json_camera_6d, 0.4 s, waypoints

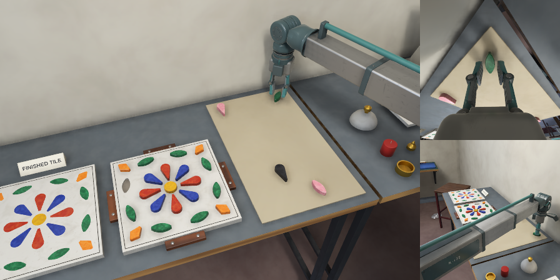R 236 -170 1219, 4 71 70, 90 28 -33, 30. Base. Camera 780, -4 -71 -70
{"arm": {"position": [0.236, -0.170, 1.219], "rotation": [0.426, -0.646, 0.634, 0.904, 0.276, -0.327], "gripper": 0.030}, "base": [0.000, 0.000, 0.000]}

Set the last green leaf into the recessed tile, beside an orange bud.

{"arm": {"position": [0.236, -0.162, 1.227], "rotation": [0.434, -0.644, 0.631, 0.900, 0.281, -0.332], "gripper": 0.030}, "base": [0.000, 0.000, 0.000]}
